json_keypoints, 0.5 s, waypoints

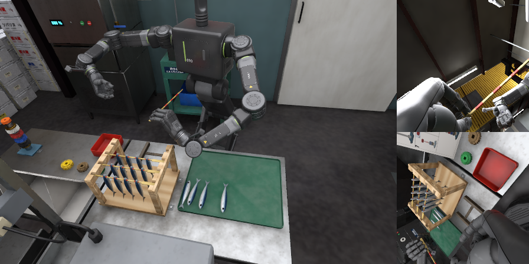R 448 -252 310, -4 100 5, 38 6 -92, 16, tips 15 25 124, 15 69 126, 6 43 74, -10 40 66, -21 39 59. L 473 29 277, -4 -99 -11, 15 10 -98, 0, tips 15 -39 124, 21 -53 126, 4 -51 125, -13 -48 122, -27 -49 109. Base. Camera 1025 599 876, -61 -40 -68, -50 87 -7
{"right": {"points": [453.2, -372.2, 303.9, 441.5, -253.5, 326.2, 455.4, -251.4, 292.8], "thumb": [15.5, 25.0, 124.0], "index": [15.4, 69.1, 125.8], "middle": [6.1, 43.4, 74.1], "ring": [-9.6, 40.3, 66.2], "little": [-21.0, 38.6, 59.1]}, "left": {"points": [477.7, 148.7, 289.9, 474.2, 30.5, 267.1, 471.2, 28.5, 286.7], "thumb": [15.1, -38.6, 123.7], "index": [20.9, -53.0, 125.7], "middle": [3.7, -50.7, 125.1], "ring": [-12.7, -48.3, 122.0], "little": [-27.1, -49.5, 109.1]}, "base": [0.0, 0.0, 0.000]}

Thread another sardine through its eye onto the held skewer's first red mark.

{"right": {"points": [453.0, -372.6, 303.9, 441.2, -253.9, 326.4, 455.2, -251.7, 292.8], "thumb": [15.4, 25.1, 124.0], "index": [14.4, 68.9, 125.6], "middle": [5.8, 43.7, 73.6], "ring": [-9.6, 39.9, 65.7], "little": [-20.8, 38.5, 59.0]}, "left": {"points": [507.0, 137.0, 349.2, 463.9, 28.8, 318.5, 459.1, 27.1, 338.1], "thumb": [14.3, -54.4, 117.6], "index": [20.1, -43.0, 121.7], "middle": [4.1, -46.5, 123.0], "ring": [-11.6, -46.2, 120.8], "little": [-27.1, -49.4, 109.1]}, "base": [0.0, -0.1, 0.000]}
